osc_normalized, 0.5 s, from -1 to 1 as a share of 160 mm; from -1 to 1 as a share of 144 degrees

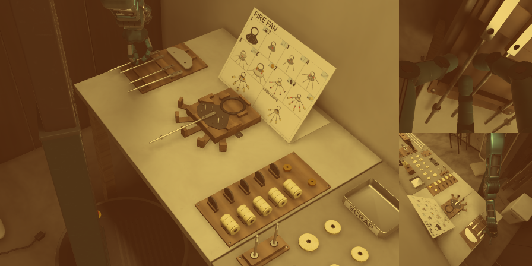R 198 474 31, 3 -11 -99, 32 -94 11, 21, tips 0 -19 152, 16 9 153, -16 9 153. Base. Camera -40 -1200 1324, 20 67 -71, 96 -27 1

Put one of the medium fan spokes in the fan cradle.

[0.000, 0.000, 0.000, 0.000, 0.000, 0.000, 0.86, 0.000, 0.047, 0.002, -0.028, -0.014, 0.000, 0.028, -0.017, 0.000, 0.000, 0.000, 0.000]
